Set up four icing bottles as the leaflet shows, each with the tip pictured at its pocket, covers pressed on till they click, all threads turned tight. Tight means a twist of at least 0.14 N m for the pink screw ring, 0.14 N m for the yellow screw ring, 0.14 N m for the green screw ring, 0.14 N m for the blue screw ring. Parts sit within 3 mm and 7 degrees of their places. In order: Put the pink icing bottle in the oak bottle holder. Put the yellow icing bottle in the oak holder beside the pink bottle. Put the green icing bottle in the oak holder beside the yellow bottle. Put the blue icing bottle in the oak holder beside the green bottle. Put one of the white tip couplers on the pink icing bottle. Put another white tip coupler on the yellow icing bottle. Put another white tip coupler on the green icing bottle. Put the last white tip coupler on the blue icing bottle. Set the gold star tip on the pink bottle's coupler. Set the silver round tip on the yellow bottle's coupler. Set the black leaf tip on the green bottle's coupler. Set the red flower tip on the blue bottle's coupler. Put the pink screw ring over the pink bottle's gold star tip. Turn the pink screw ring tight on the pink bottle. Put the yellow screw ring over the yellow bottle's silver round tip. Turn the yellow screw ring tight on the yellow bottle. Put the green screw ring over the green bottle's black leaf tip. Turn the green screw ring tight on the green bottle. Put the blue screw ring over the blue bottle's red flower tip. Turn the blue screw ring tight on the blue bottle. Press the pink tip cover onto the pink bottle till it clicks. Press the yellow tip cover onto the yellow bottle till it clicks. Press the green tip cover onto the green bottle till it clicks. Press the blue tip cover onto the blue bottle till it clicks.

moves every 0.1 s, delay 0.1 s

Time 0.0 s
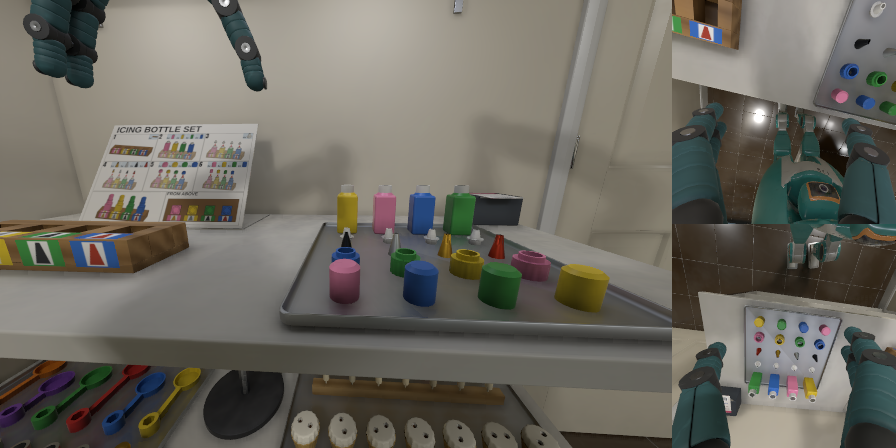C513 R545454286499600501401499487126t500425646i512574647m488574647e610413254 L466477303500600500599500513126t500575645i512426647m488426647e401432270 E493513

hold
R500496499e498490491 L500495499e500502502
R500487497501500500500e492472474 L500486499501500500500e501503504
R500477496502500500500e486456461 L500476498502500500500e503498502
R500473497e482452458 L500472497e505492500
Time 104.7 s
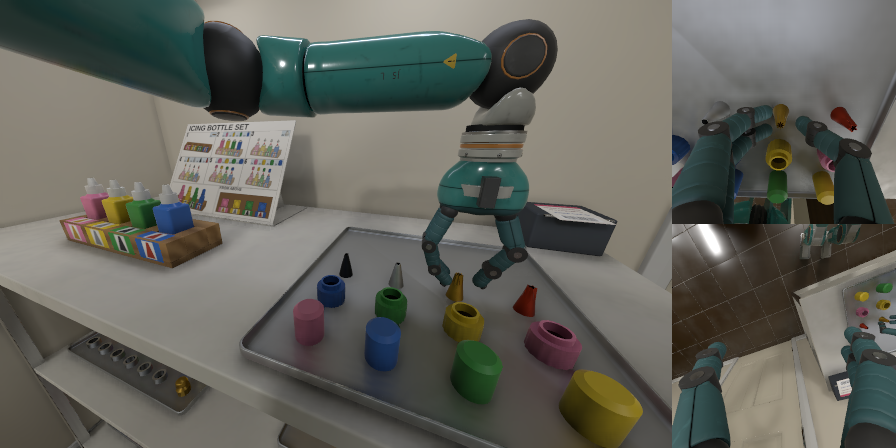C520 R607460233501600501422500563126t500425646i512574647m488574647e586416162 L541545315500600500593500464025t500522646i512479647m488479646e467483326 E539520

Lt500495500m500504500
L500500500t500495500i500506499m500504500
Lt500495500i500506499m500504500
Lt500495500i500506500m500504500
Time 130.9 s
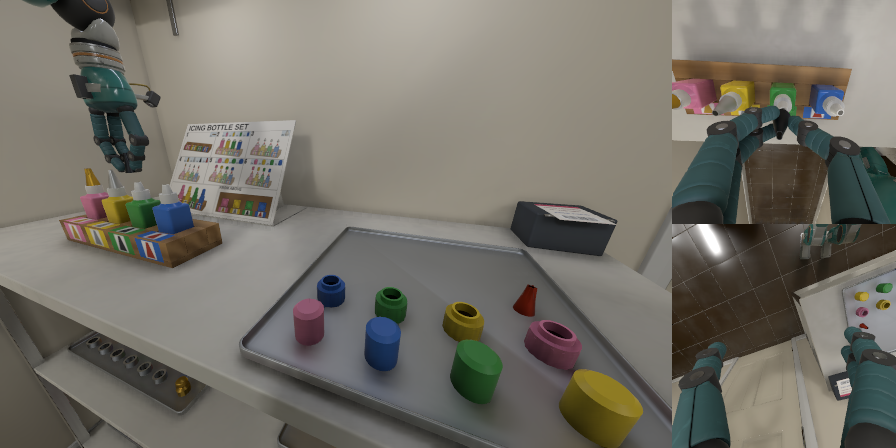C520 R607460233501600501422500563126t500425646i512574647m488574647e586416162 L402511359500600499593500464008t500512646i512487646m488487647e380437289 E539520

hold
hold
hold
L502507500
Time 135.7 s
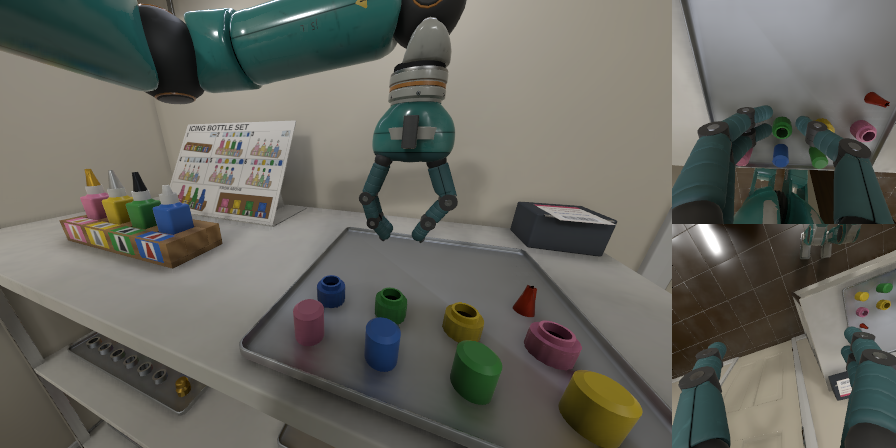C520 R607460233501600501422500563126t500425646i512574647m488574647e586416162 L524529319499600500593500464025t500522646i512480647m488479647e448477330 E539520

L549510483
L550510483
L549510484
L542508486500500499500
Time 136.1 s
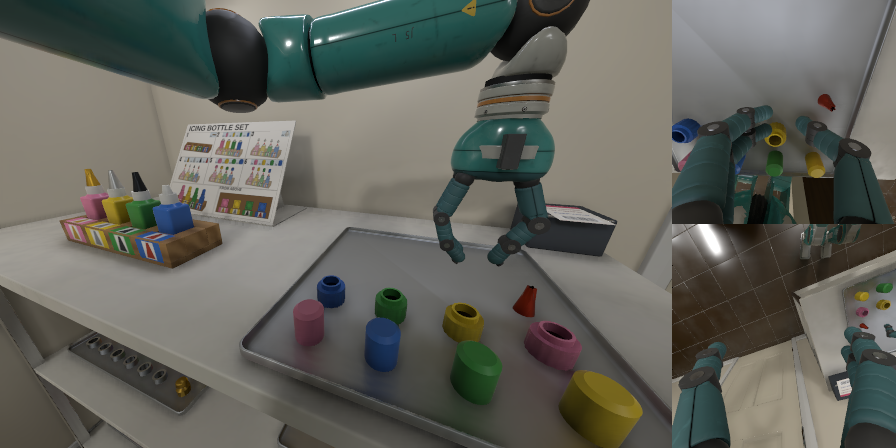C520 R607460233501600501422500563126t500425646i512574647m488574647e586416162 L545534312499600500593500464025t500522646i512480647m488479647e469480325 E539520

L532506489
L521504493
L513503496
L507502498
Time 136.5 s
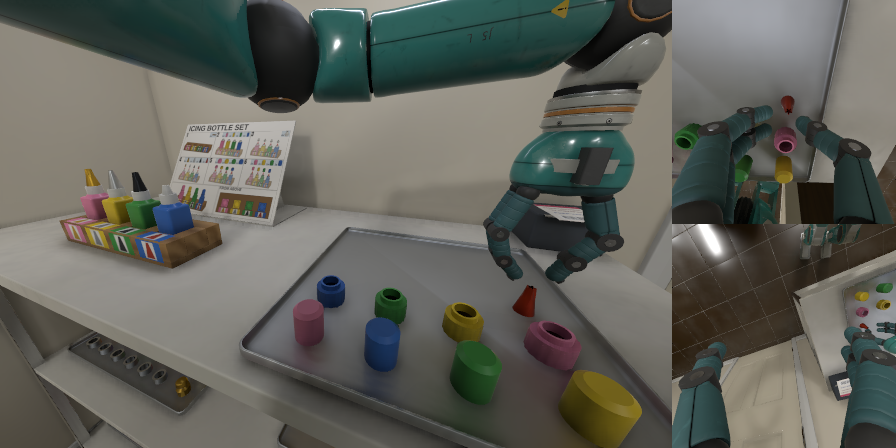C520 R607460233501600501422500563126t500425646i512574647m488574647e586416162 L558536308500600500593500464025t500522646i512480647m488479647e483481319 E539520

L503501499
hold
L500500500
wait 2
L501512501
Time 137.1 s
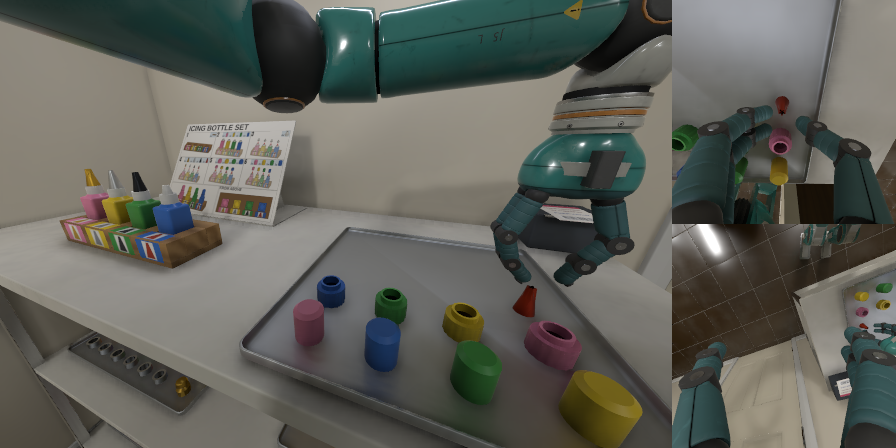C520 R607460233501600501422500563126t500425646i512574647m488574647e586416162 L559537307500600500593500464025t500522646i512480647m488479647e485481318 E539520

L501523501
L501528501
L501523502500500500500t500495500i500504500m500505500
L500514501t500494500i500505500
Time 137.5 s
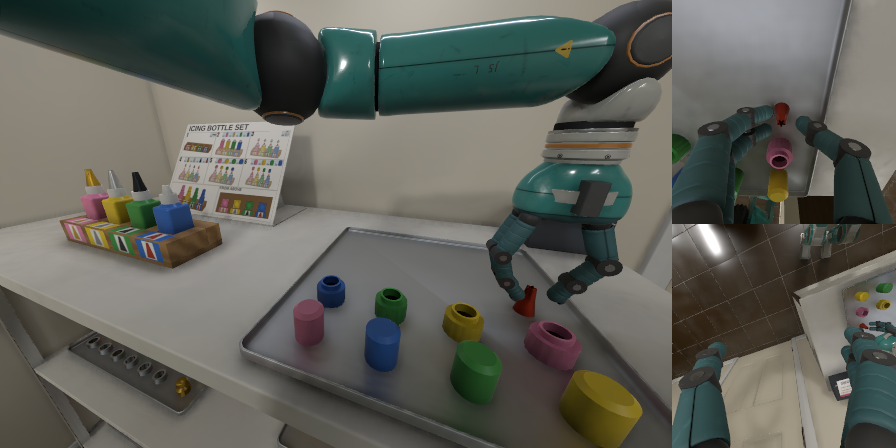C520 R607460233501600501422500563126t500425646i512574647m488574647e586416162 L560545308500600500593500464025t500522646i512480647m488479647e485485317 E539520

Lm500506500
Lt500494500i500505500m500506500
Lt500494500i500505500m500506500
Lt500494500i500505500m500506500
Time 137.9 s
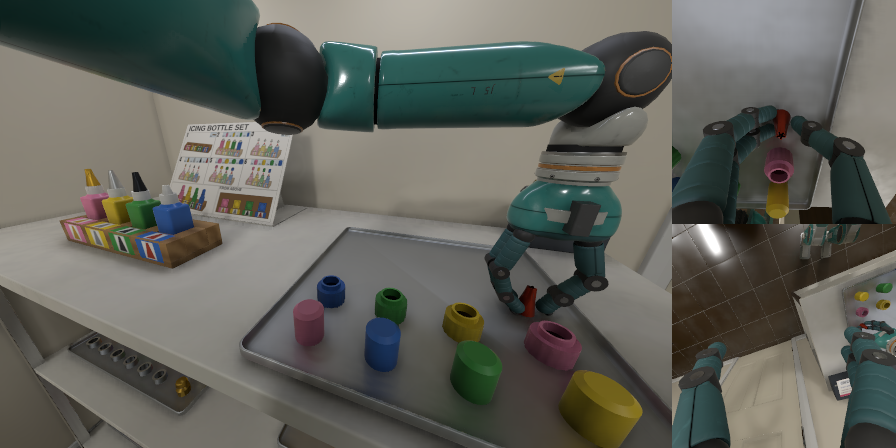C520 R607460233501600501422500563126t500425646i512574647m488574647e586416162 L560548308500600500593500464014t500516646i512484647m488485647e485487316 E539520

Lt500499500i500502500m500501500
Lt500496498i500502499m500503498
Lt500493496i500505498m500506497
L500499500t500490495i500506497m500508497
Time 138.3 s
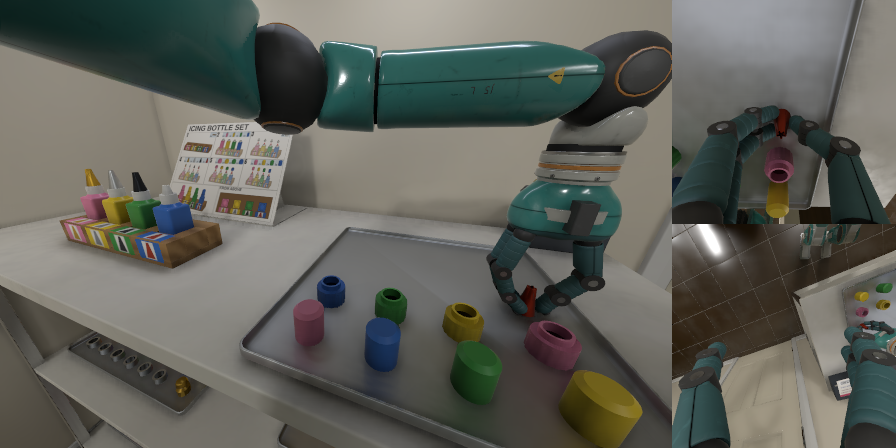C520 R607460233501600501422500563126t500425646i512574647m488574647e586416162 L560548308500600500593500464009t500513646i512487647m488487647e485487316 E539520

L497489501i500507497
L492478503
L479472507t500492497
L466472510
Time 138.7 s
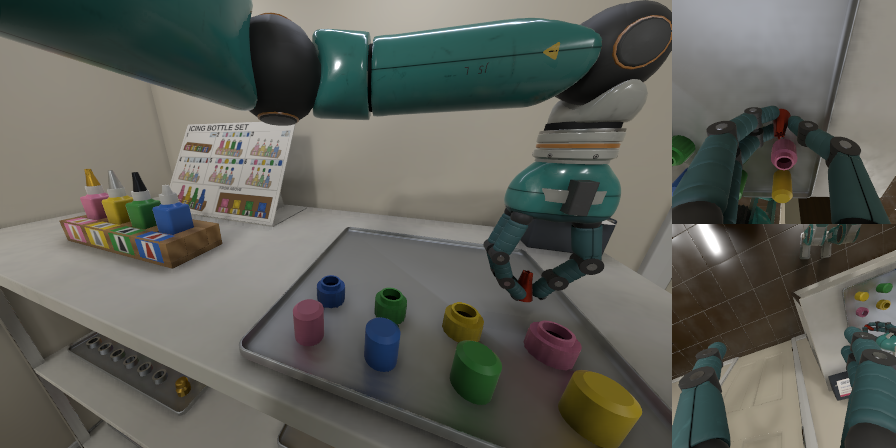C520 R607460233501600501422500563126t500425646i512574647m488574647e586416162 L557542309500600500593500464007t500512645i512487646m488488647e484484318 E539520

L457477514
L452483515
L450487516
L450490516
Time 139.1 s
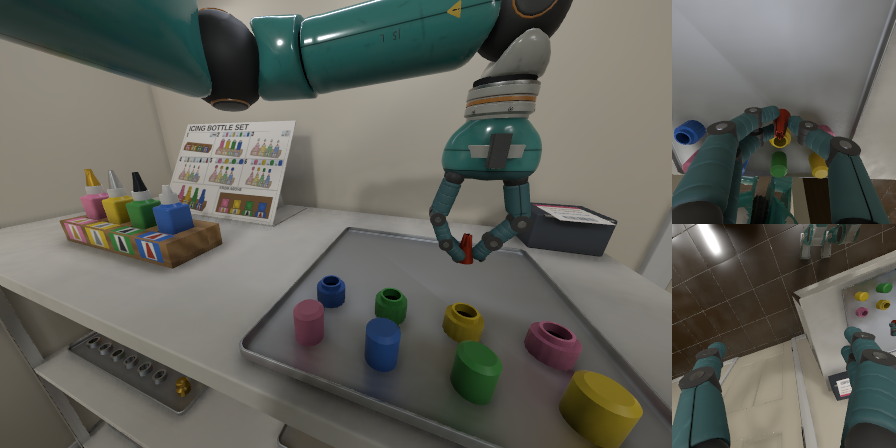C520 R607460233501600501422500563126t500425646i512574647m488574647e586416162 L538532315501600500593499464007t500512645i512487646m488488647e467480326 E539520

L450491515
L450491516
L450491516
L450492516
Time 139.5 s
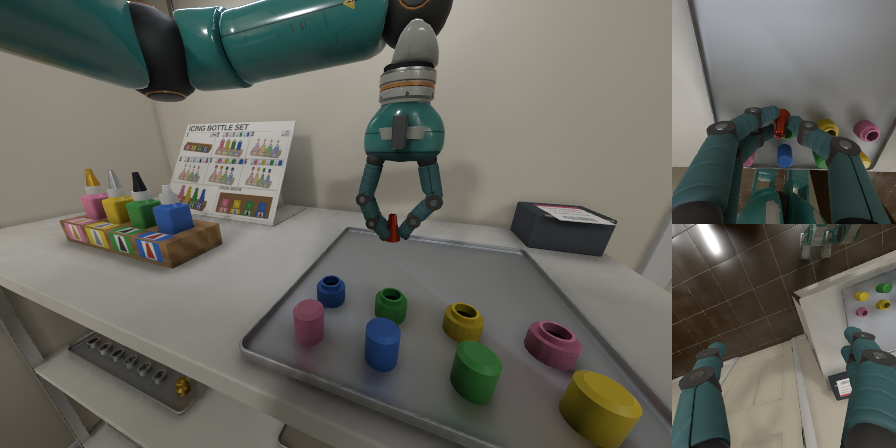C520 R607460233501600501422500563126t500425646i512574647m488574647e586416162 L516528322501600500593499464007t500512645i512487646m488488647e445477331 E539520

L450492515500500501500
L450491516
L451491516
L450491516
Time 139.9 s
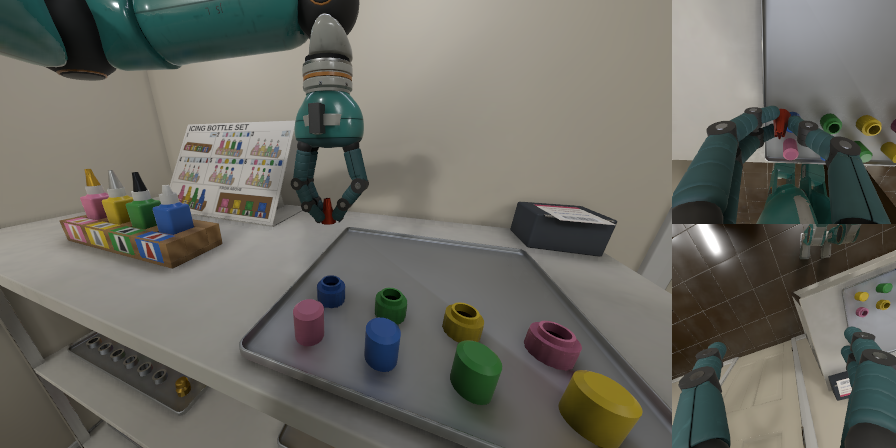C520 R607460233501600501422500563126t500425646i512574647m488574647e586416162 L494524329500600500593500464007t500512645i512487646m488488647e422471328 E539520

L450491515
L450491515
L450492516
L451491516
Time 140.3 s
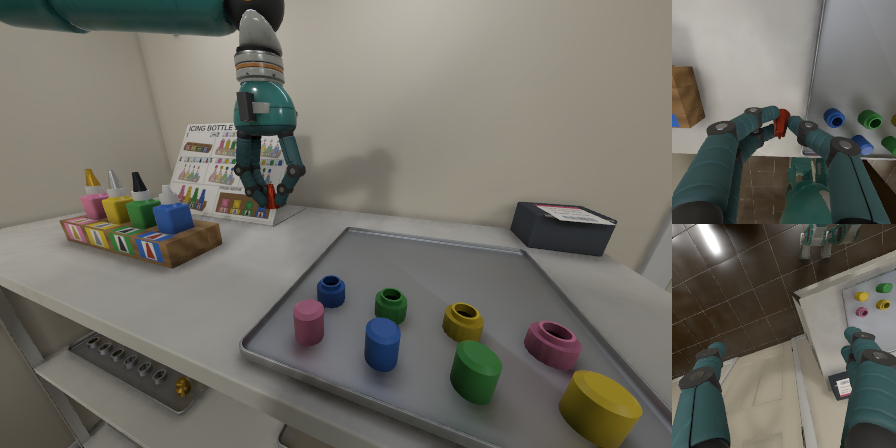C520 R607460233501600501422500563126t500425646i512574647m488574647e586416162 L472520335500600500593500464007t500512645i512487646m488488647e401462320 E539520

L451491516
L451491516
L450491516
L450491516
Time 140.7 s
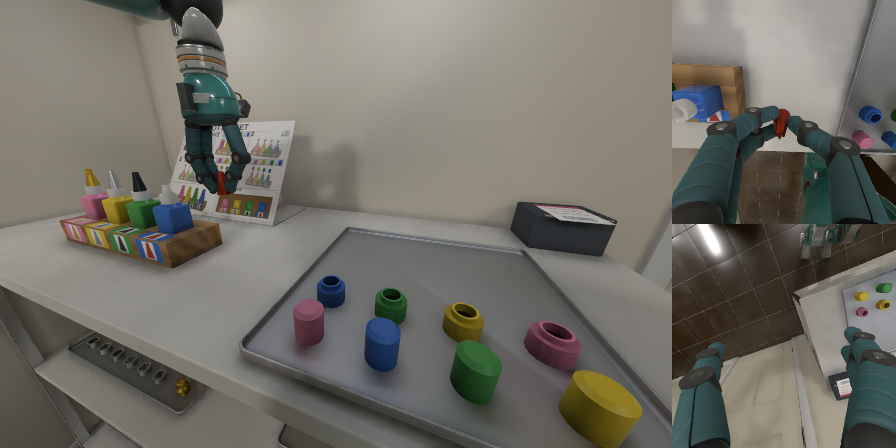C520 R607460233501600501422500563126t500425646i512574647m488574647e586416162 L450517342500600499593500464007t500512645i512487646m488488647e388449306 E539520

L450491516
L452492515e490484476
L460493513
L470494510
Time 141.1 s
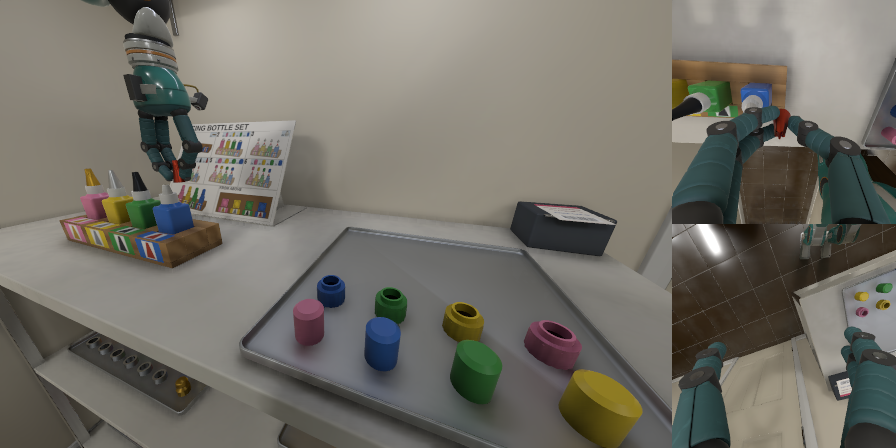C520 R607460233501600501422500563126t500425646i512574647m488574647e586416162 L429513349500600499593500464007t500512645i512487646m488488647e382439294 E539520

L480496506
L489498503
L494499502
L497500501
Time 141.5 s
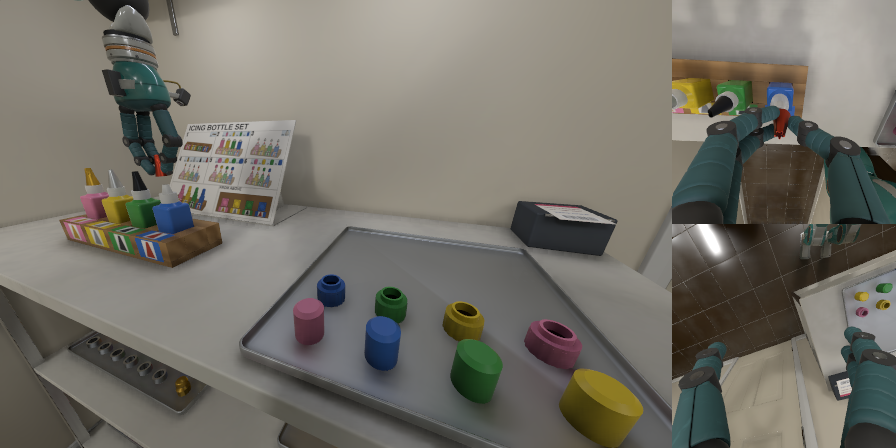C520 R607460233501600501422500563126t500425646i512574647m488574647e586416162 L421511351500600499593500464007t500512645i512487646m488488647e381437291 E539520

L499500501
hold
L500500500
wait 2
L501507501
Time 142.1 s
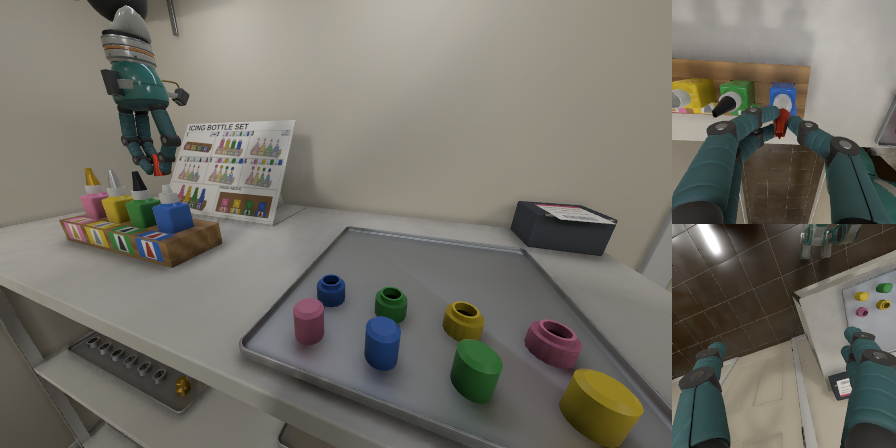C520 R607460233501600501422500563126t500425646i512574647m488574647e586416162 L421511352500600499593500464007t500512645i512487646m488488647e381437290 E539520

L501514502
L501516501
L501513500
L500509500
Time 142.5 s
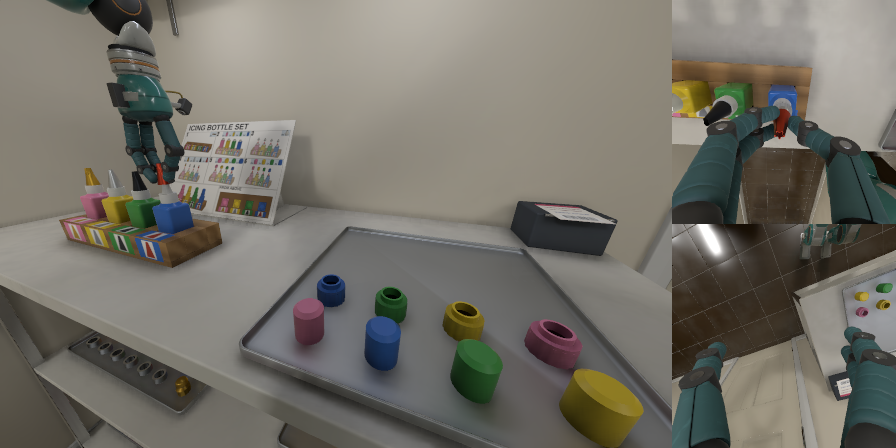C520 R607460233501600501422500563126t500425646i512574647m488574647e586416162 L421515352500600499593500464007t500512645i512487646m488488647e381438292 E539520

L500506500
L500505500
hold
L500501500
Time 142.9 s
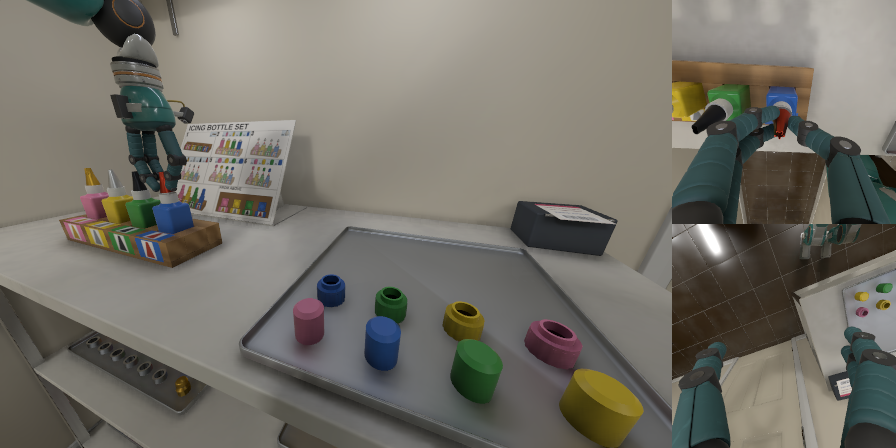C520 R607460233501600501422500563126t500425646i512574647m488574647e586416162 L421519352500600499593500464007t500512645i512487646m488488647e382438293 E539520

hold
hold
Lt500496499i500504499m500504499
Lt500499500i500501500m500501500
Lt500501500i500498500m500498500
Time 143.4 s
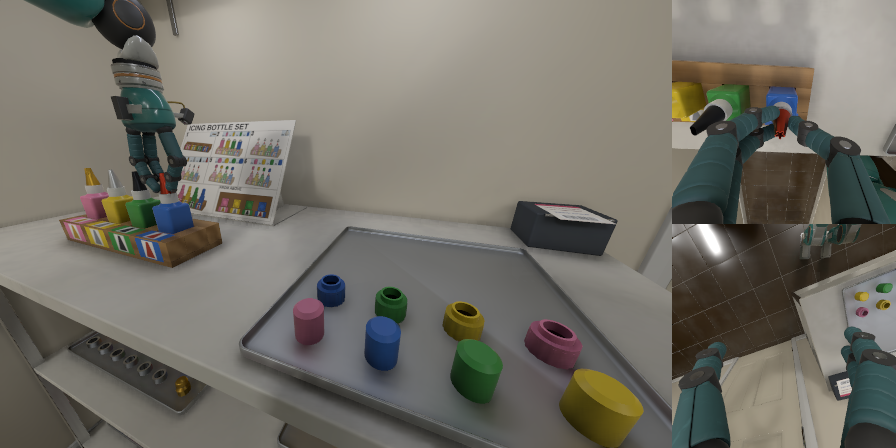C520 R607460233501600501422500563126t500425646i512574647m488574647e586416162 L421519352500600499593500464008t500512645i512487646m488488647e382438293 E539520

Lt500503500i500497500m500497500
Lt500504500i500496500m500496500
Lt500507500i500493500m500492500
Li500495500m500494500
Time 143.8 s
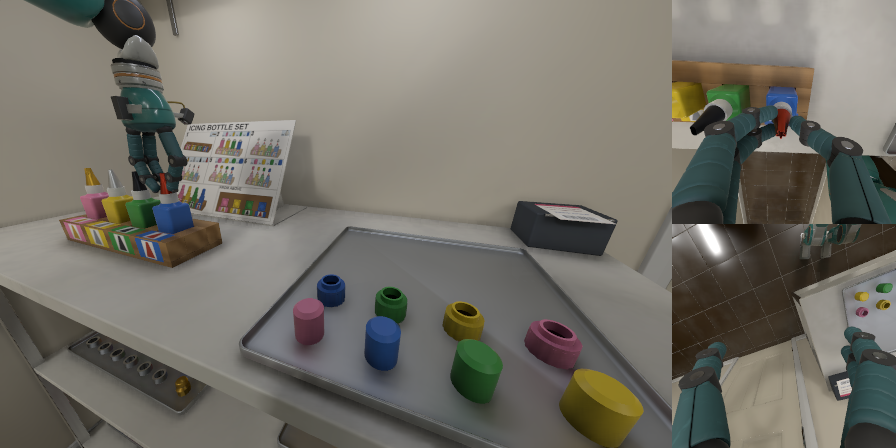C520 R607460233501600501422500563126t500425646i512574647m488574647e586416162 L421519352500600499593500464013t500515646i512484647m488485647e382438293 E539520

hold
hold
L500488500t500505500i500496500m500496500
L501475500t500510500i500490500m500490500
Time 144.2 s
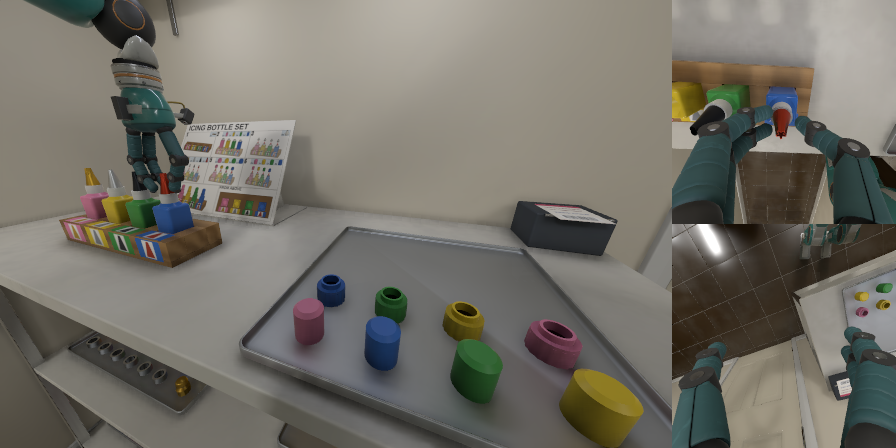C520 R607460233501600501422500563126t500425646i512574647m488574647e586416162 L421519352500600499593500464024t500521646i512480647m488480647e382438293 E539520

L509469496i500491500
L520471490
L534482484
L545495480
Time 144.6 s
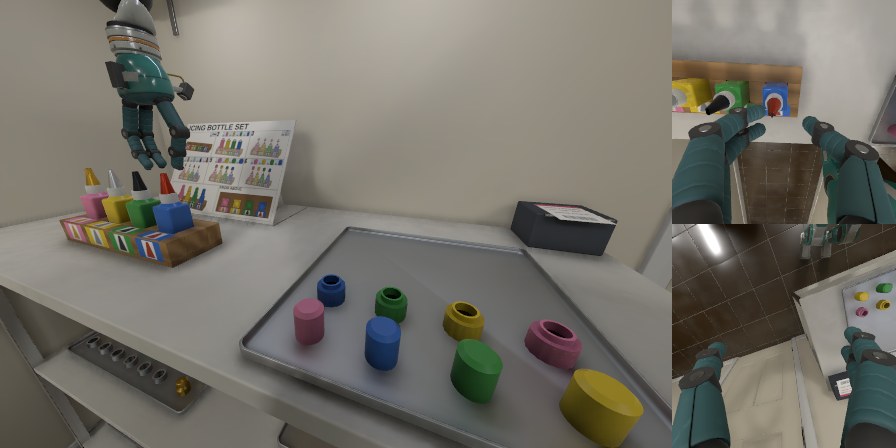C520 R607460233501600501422500563126t500425646i512574647m488574647e586416162 L425507350500600500593500464042t500530646i512471647m488471647e381437291 E539520

L550505478
L550510478
L549512478
L549513478
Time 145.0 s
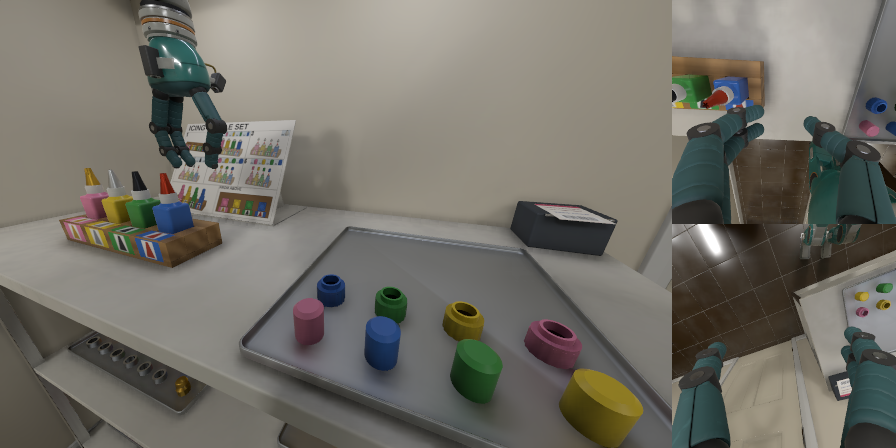C520 R607460233501600501422500563126t500425646i512574647m488574647e586416162 L446508341499600500593500464044t500531646i512470647m488470647e385443299 E539520

L549513478
Re500500499 L549513478e530529534
L549513478
L549513478
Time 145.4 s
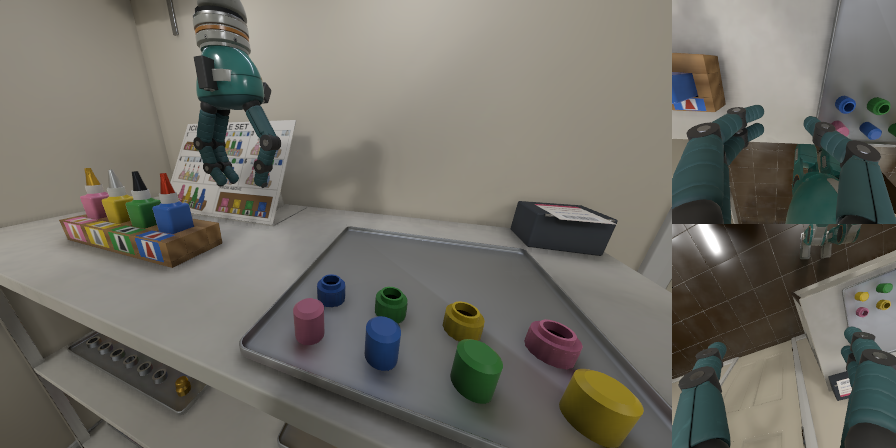C520 R607460233501600501422500563126t500425646i512574647m488574647e586416162 L468513331500600500593500464044t500531646i512470647m488470647e395456314 E539520

L549514478
L549513478
L549513478
L549513478
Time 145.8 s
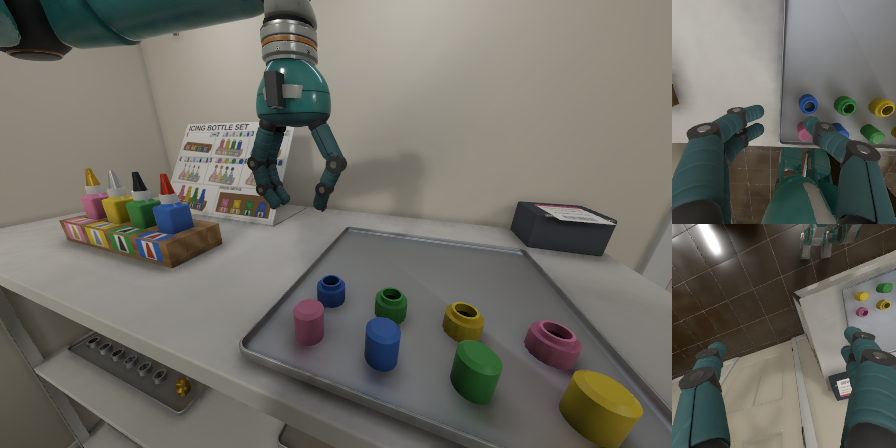C520 R607460233501600501422500563126t500425646i512574647m488574647e586416162 L489519322500600500593500464044t500531646i512470647m488470647e415468326 E539520

L550513478
L549514478
L549513478
L549513478
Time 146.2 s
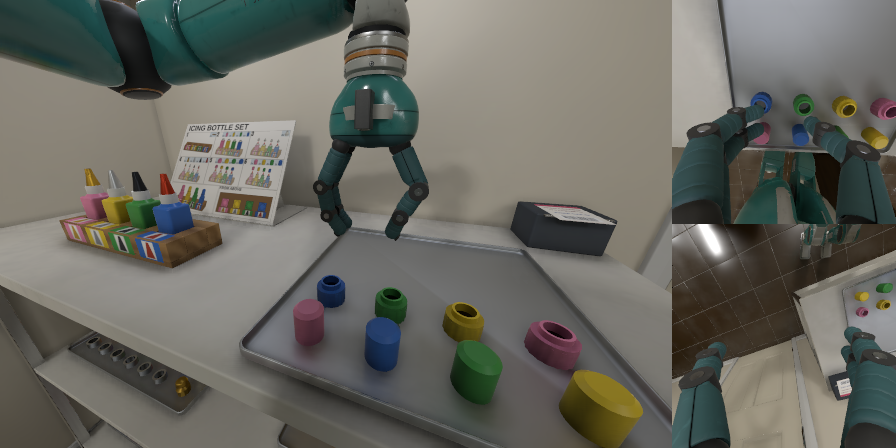C520 R607460233501600501422500563126t500425646i512574647m488574647e586416162 L511525312499600500593500464044t500531646i512470647m488470647e440477331 E539520

L549513478
L549513478
L549512478
L548512479
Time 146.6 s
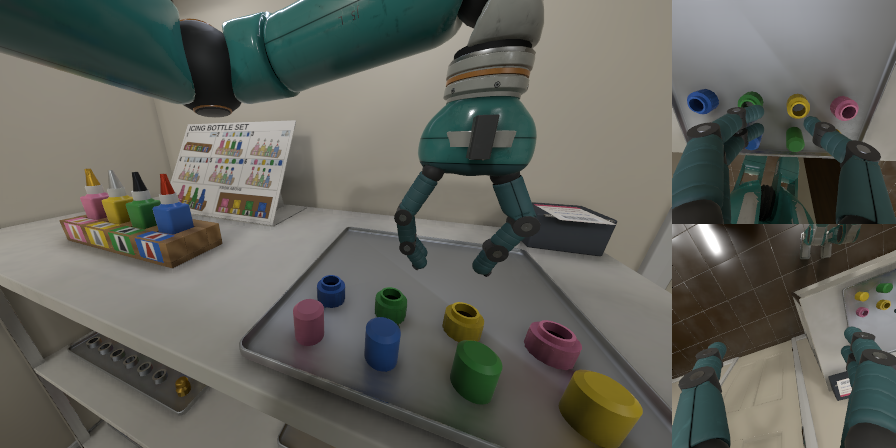C520 R607460233501600501422500563126t500425646i512574647m488574647e586416162 L532531302499600500593501464044t500531646i512470647m488470647e463482327 E539520

L541511482
L531508486
L519505491
L511503495
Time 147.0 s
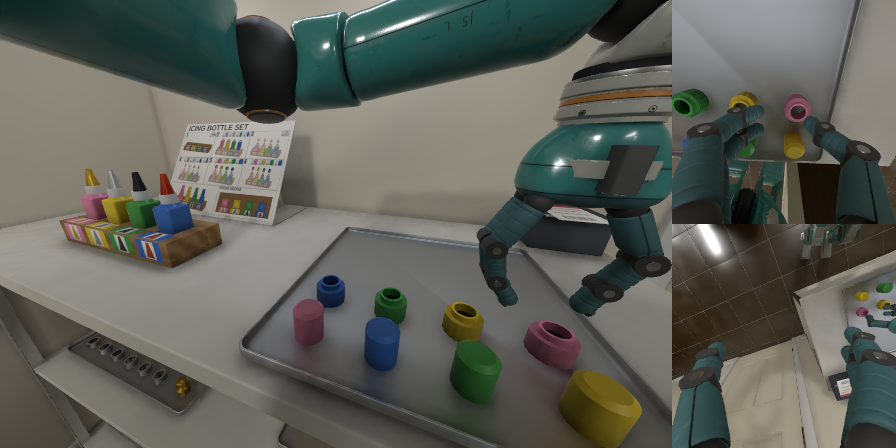C520 R607460233501600501422500563126t500425646i512574647m488574647e586416162 L550536294499600500593501464044t500531646i512470647m488470647e480484320 E539520

L505502498
L502501499
L501500499
hold
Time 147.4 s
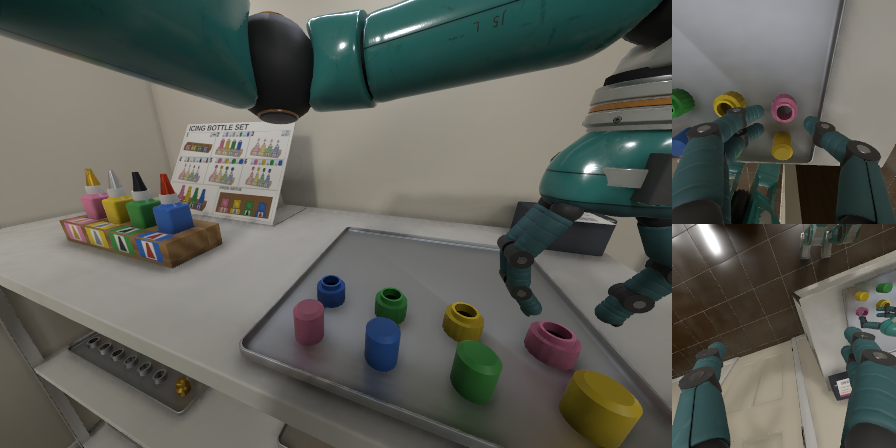C520 R607460233501600501422500563126t500425646i512574647m488574647e586416162 L553537293500600500593500464044t500531646i512470647m488470647e483484318 E539520

hold
hold
L501511500
L501523500
L501526499
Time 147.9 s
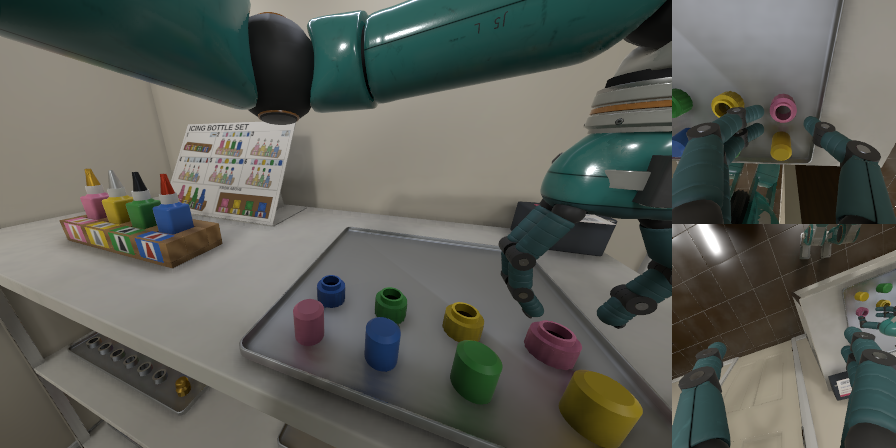C520 R607460233501600501422500563126t500425646i512574647m488574647e586416162 L554538293500600500593500464044t500531646i512470647m488470647e483485318 E539520

L501522499t500495500i500504500m500505500
L500513500t500494500i500505500m500506500
Li500505500
Lt500494500i500505500m500506500
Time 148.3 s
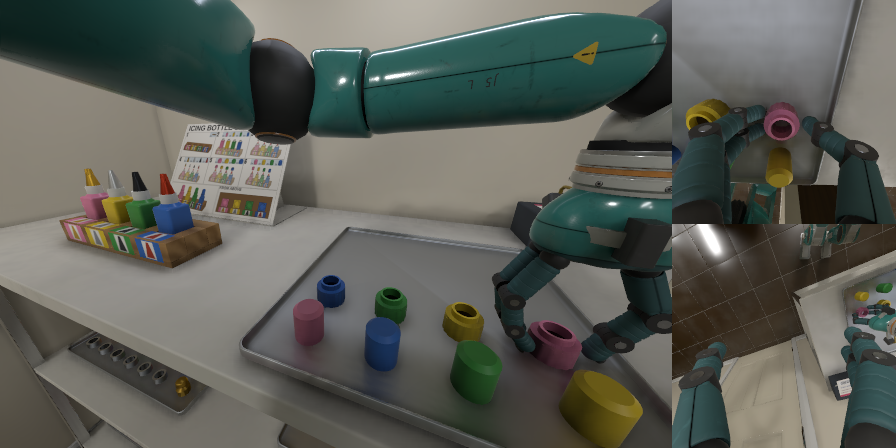C520 R607460233501600501422500563126t500425646i512574647m488574647e586416162 L554547292500600500593500464038t500528646i512473647m488473647e483490317 E539520

Lt500494500i500505500m500506500
Lt500499500i500502500m500501500
Lt500493497i500505498m500506498
Lt500487495i500509497m500510496
Lt500482493i500513496m500514495
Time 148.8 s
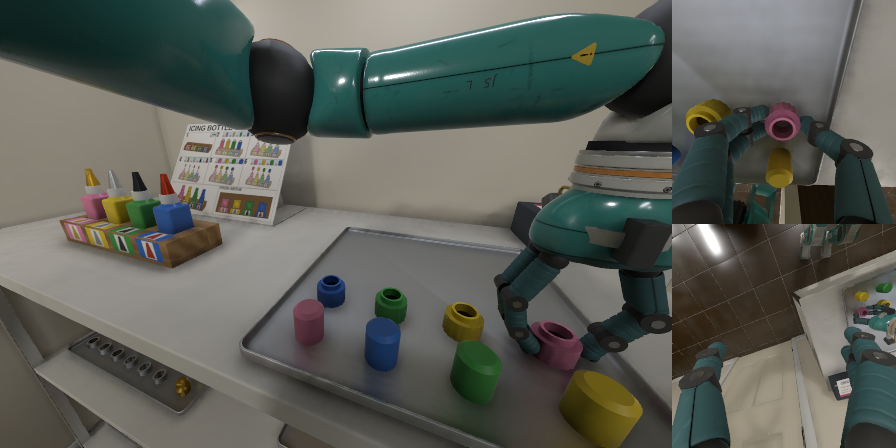C520 R607460233501600501422500563126t500425646i512574647m488574647e586416162 L554547292500600500593500464032t500525646i512476647m488476647e483489317 E539520

L500499500
L497489501500499500500
L492478503500498500500
L480471509500494500500
